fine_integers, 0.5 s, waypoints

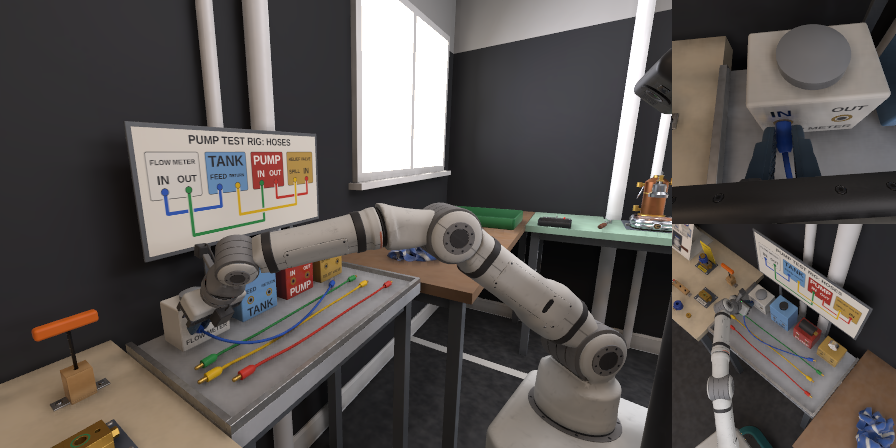R 599 586 58, 66 14 -74, 20 -98 -1, 15. Camera -46 781 391, 73 -66 -20, -67 -74 -2
59942,58649,5793,-28506,-2774,-10930,1525

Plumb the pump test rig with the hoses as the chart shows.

59598,58573,6037,-28592,-2814,-10859,2925
